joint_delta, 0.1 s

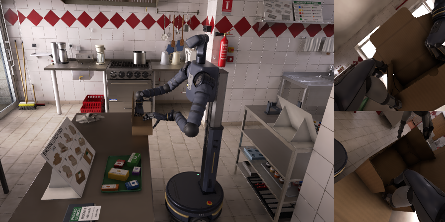R joints 32 36 -44 90 76 -68 -71, 496 -144 900, 17 -1 -99, -12 99 -3, 0, tips 21 40 124, 23 54 127, 5 49 123, -12 50 120, -27 48 109. L joints 26 38 -88 123 -54 -79 92, 429 66 979, 69 -7 -72, -72 8 -69, 85, tips 14 4 125, 20 -95 126, 4 -97 125, -12 -96 122, -27 -97 106. Torso joints 830. Base. Camera 538 1677 1740, -14 -91 -38, -99 14 3

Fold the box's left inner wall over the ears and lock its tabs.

R498497497494501499495500t496522491i497484494m500500500r500500500l500500499 L546531485520582575486488t501491501i501506500m500502500r500502500l500502501 T499 B500500500
